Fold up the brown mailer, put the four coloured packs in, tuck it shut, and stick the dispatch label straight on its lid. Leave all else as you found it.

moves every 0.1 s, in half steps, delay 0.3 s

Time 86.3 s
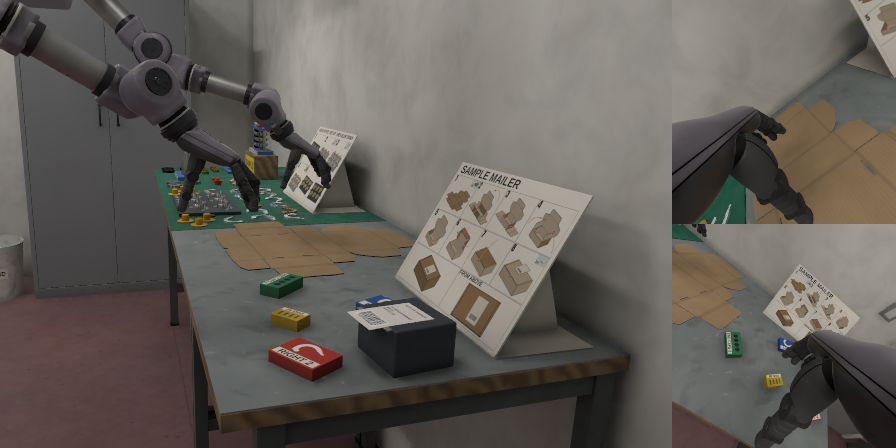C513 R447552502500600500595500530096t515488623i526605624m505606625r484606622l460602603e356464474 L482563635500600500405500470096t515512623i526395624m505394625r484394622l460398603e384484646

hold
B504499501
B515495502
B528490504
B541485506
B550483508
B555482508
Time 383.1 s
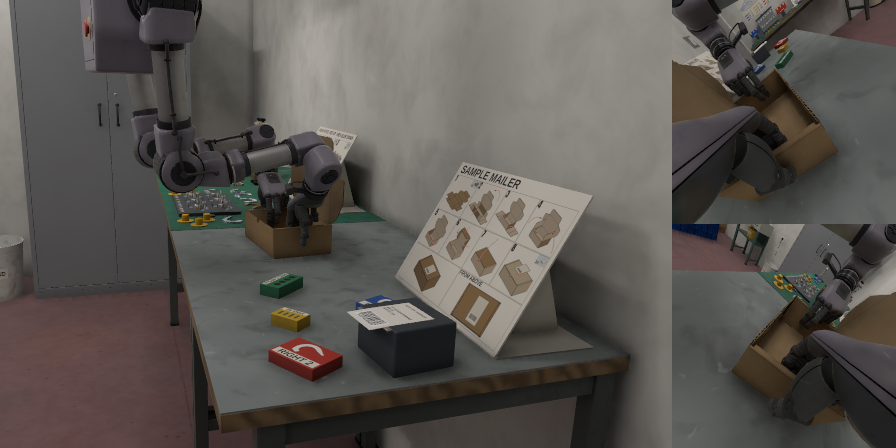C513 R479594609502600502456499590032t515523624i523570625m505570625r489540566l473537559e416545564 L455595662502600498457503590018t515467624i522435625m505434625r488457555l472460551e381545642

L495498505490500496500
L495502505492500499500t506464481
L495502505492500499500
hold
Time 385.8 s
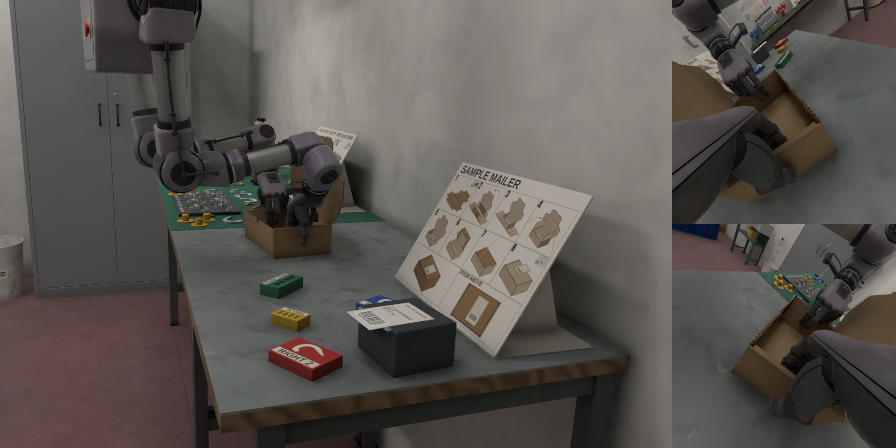C513 R479594609502600502456499590032t515523624i523570625m505570625r489539565l473537559e416545564 L455595662502600498458502591018t516467624i522434626m505434625r488457555l472460551e381545641

hold
L492518501t501489497i499509498m500506499
L491508503492500499500t502477491i499515495m500512496r500501503l500501501
L491496505485500495500t504465484i498522492m500518493
L491492505485500495500t504463482m500518492r500501501
L493490505486500496500t505464482i498522491m500518491r500500499l500499499
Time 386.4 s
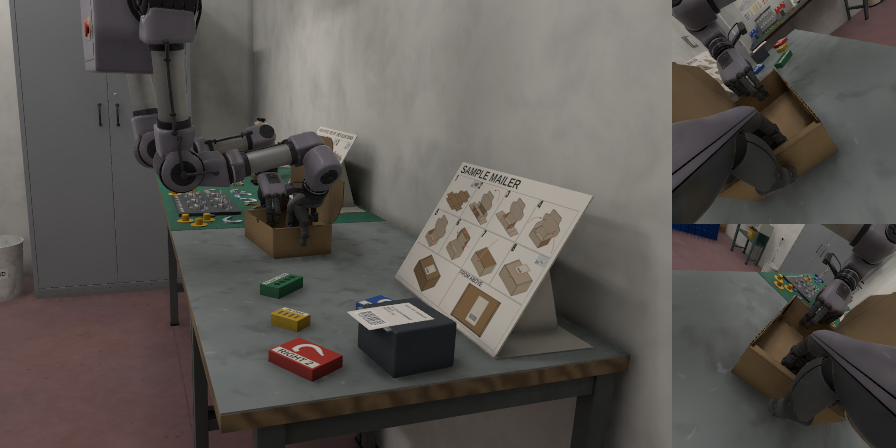C513 R479594609502600502456499590032t515523624i523570625m505570625r489539565l473537559e416545564 L455595662502600498458503591017t515467624i522435626m505435625r488457555l472460551e381545641

L493494505488500498500m500518491
L493498505492500499500
L493502505492498499500
L493502505492498499500
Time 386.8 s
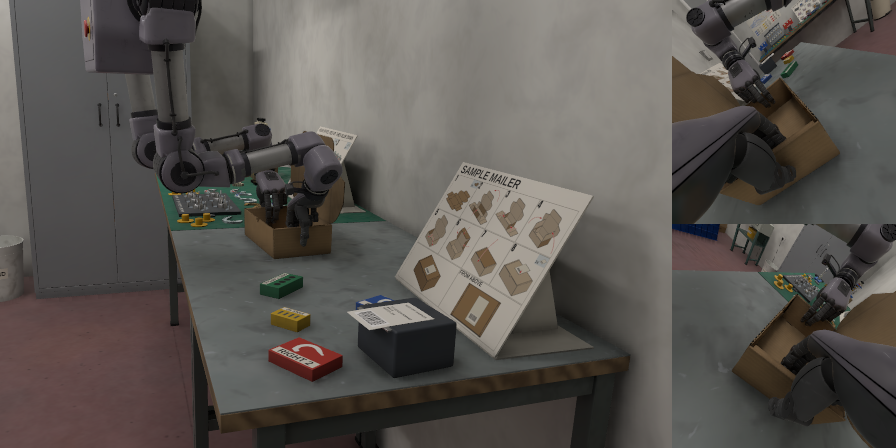C513 R479594609502600502456499590032t515523624i523570625m505570625r489539565l473537559e416545564 L455593662506599489458513590015t515466624i522436626m505436625r488456557l472460551e378546647

hold
hold
L493502503500500502500t505467484i498519493m500516492
Rr500501506 L495504503503500505500t504474489i499515495m500512494
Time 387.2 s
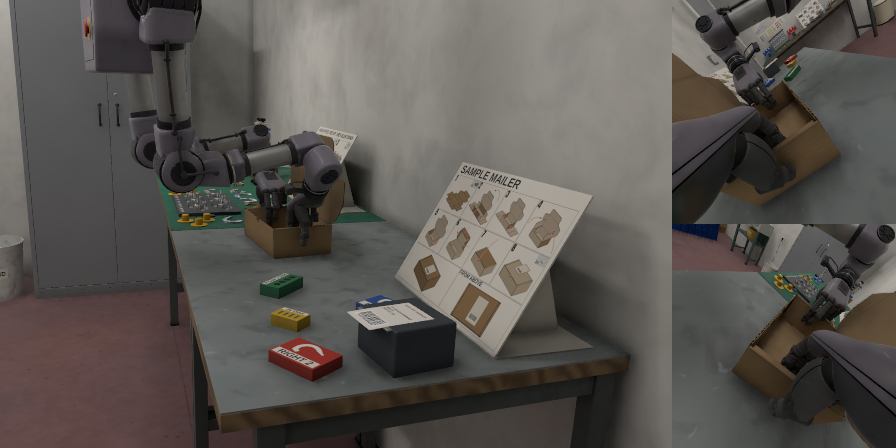C513 R479594609502600502456499590032t515523624i523570625m505570625r489539565l473537559e416545564 L455593662508599485458517589014t515466624i522437626m505436625r488456557l472459551e377546650

L496504501505500505500t504479492i499512496m500510496
L494506501505500505500t503483494i499511497m500509497
L494510501507500505500t503485495i499510497m500507497
L496514501507500505500t503487496i499509497
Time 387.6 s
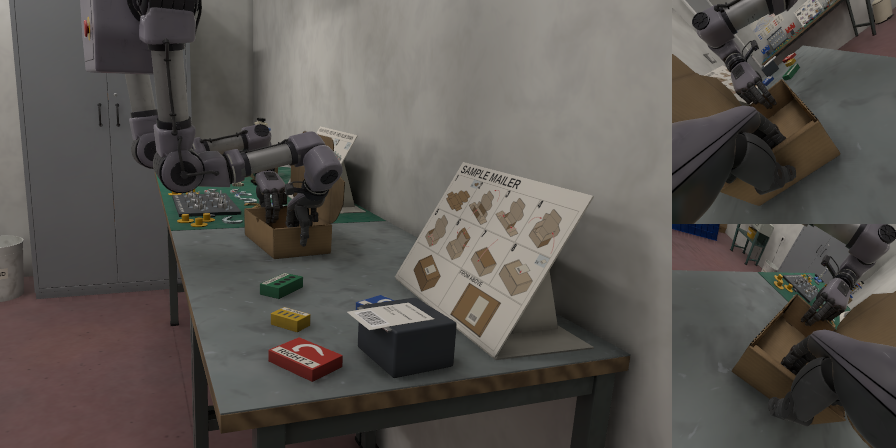C513 R479594609502600502456499590032t515523624i523570625m505570625r489539565l473537559e416545564 L455593662506599487458514590015t515466624i522436626m505436625r488456556l472459551e378546649

L496514499508500503500t502488497i499508498m500506498
L494514499509500506500t502489497
L494514499509500506500t502490497i499507499m500505499
Rr500500505 L494516499509500506500
